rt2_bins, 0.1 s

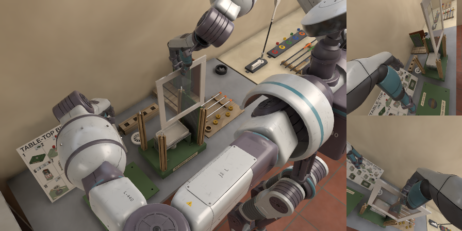R 399 216 565, 3 -5 -100, 100 -3 3, 0, tips 21 47 153, 29 68 154, 6 67 154. L 458 519 427, 0 0 -100, -71 71 0, 119, tips 22 14 152, 30 -130 154, 6 -130 154. Base. Camera -192 769 1241, 50 -43 -75, -66 -75 0

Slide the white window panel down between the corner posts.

0 129 128 126 129 128 128 255 128 128 128 128 128 128 128 128 128 128 128 128 128 128 128 0 128 128 128 128 128 128 128 128 128 128 128 128
